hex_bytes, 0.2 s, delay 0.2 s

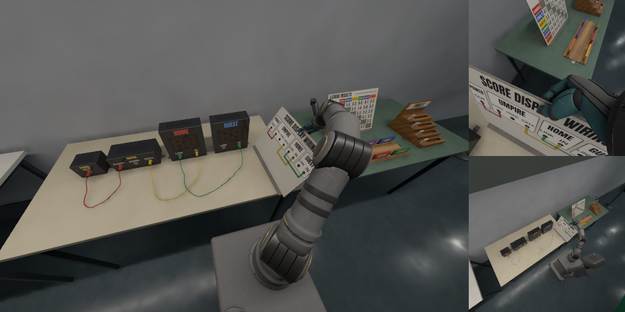R 336 508 603, -55 75 36, 83 50 25, 0, tips 13 31 104, 18 42 104, 4 43 105. Base. Head -14 49. Camera 758, 0 76 66, 100 0 0

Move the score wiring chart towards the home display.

7FD77A80179A7FA7C6FFF800800800800800800800800800800800800800800
